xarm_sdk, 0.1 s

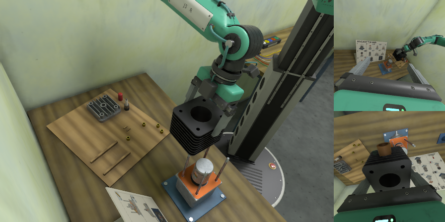R 466 -345 318, 20 -15 -97, 62 79 1, 104. L 557 100 520, 18 -92 -34, -91 -29 29, 110. Camera 889 -359 754, -68 -12 -72, -29 95 11
right.set_servo_cartesian([466.2, -344.6, 317.7, 179.7, 14.8, 141.9])
right.set_gripper_position(807)
left.set_servo_cartesian([557.1, 100.0, 520.5, 140.1, -63.5, -35.6])
left.set_gripper_position(850)

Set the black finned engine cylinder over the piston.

right.set_servo_cartesian([472.2, -334.4, 324.5, 179.8, 15.2, 141.9])
right.set_gripper_position(742)
left.set_servo_cartesian([556.2, 100.4, 520.9, 140.1, -63.6, -35.5])
